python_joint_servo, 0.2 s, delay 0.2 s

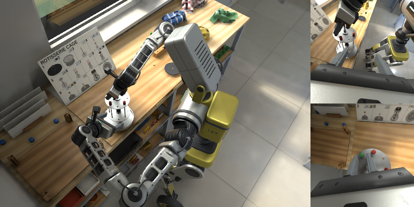R joints 119 -1 -106 91 -91 71 -92, 463 89 254, 49 5 -87, 8 -100 -1, 25. L joints 129 81 -119 108 151 -79 107, 352 237 312, -10 -81 -57, -99 13 0, 80. Torso joints 406. Base. Camera -8 722 1276, 19 -55 -81, -91 -42 7
right.servo_j([2.074, -0.012, -1.845, 1.593, -1.594, 1.248, -1.599])
right.gripper.move(0.025)
left.servo_j([2.248, 1.406, -2.078, 1.877, 2.630, -1.379, 1.863])
left.gripper.move(0.080)
torso.move(0.406)
base.move(0.000, 0.000, 0.000)

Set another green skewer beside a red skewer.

right.servo_j([2.186, 0.194, -1.815, 1.773, -1.517, 1.367, -1.499])
right.gripper.move(0.030)
